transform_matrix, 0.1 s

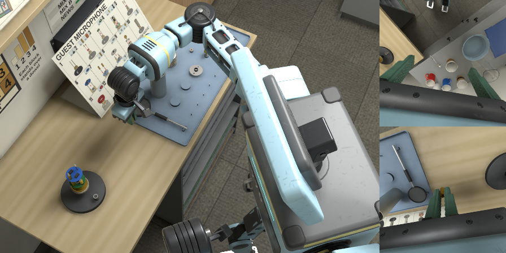R 382 -412 191, -1 0 -100, 69 72 -1, 9. L 336 144 454, 0 0 -100, 0 100 0, 110. Base. Camera 388 359 1464, -12 -48 -87, -97 24 1
right matrix: -0.722 0.692 -0.006 0.382 0.692 0.722 -0.004 -0.412 0.002 -0.007 -1.000 0.191; gripper: 0.009
left matrix: -1.000 0.000 0.001 0.336 0.000 1.000 -0.001 0.144 -0.001 -0.001 -1.000 0.454; gripper: 0.110
base: 0.000 0.000 0.000

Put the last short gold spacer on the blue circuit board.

right matrix: -0.723 0.691 -0.001 0.433 0.691 0.723 -0.005 -0.382 -0.003 -0.004 -1.000 0.207; gripper: 0.000
left matrix: -1.000 0.000 0.000 0.336 0.000 1.000 -0.002 0.144 0.000 -0.002 -1.000 0.454
